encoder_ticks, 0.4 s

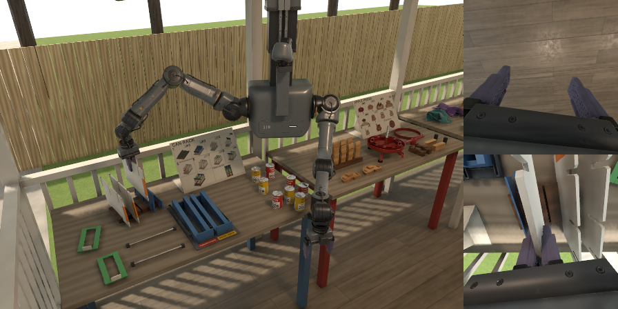R joints -1 126 -54 84 -38 42 -132, 213 -763 1052, -2 3 -100, 61 -79 -3, 10. L joints 37 -9 -13 58 8 -96 21, 616 104 839, -1 0 -100, -23 97 0, 94. Torso joints 450. Base. Camera 1739 -208 1872, -90 -3 -44, -1 100 -4
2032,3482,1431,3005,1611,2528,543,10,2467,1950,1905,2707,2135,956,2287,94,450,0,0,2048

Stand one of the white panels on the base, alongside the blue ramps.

2173,3556,1430,3233,1571,2427,732,0,2492,1940,1905,2665,2143,973,2300,94,450,0,0,2048
